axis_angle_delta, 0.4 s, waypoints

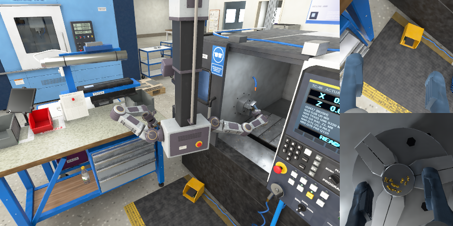R 253 -767 80, 95 -30 -1, -1 -1 -100, 57. L 326 122 39, 28 -43 -86, -80 -59 4, 72. Base. Camera -994 408 892, 84 -26 -47, -30 -95 -2

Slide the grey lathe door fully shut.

right position: -2.6 8.4 0.2; rotation: -0.64 0.47 -0.61 28.9; gripper: 7.2
left position: 0.0 0.0 0.0
